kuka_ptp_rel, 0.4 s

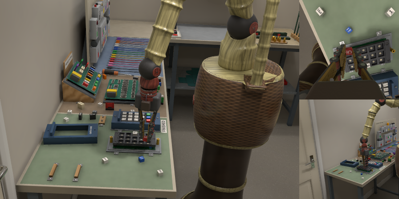R joints -44 24 39 97 1 20 -40, 390 345 93, 1 1 -100, 99 -12 0, 17. Torso joints 383. Base. Camera 284 1449 797, 8 -89 -44, -99 -11 5

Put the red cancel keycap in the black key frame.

PTP_REL {A1 1.61, A2 0.07, A3 1.64, A4 1.32, A5 1.19, A6 -3.04, A7 -12.03}
GRIP(7.6)
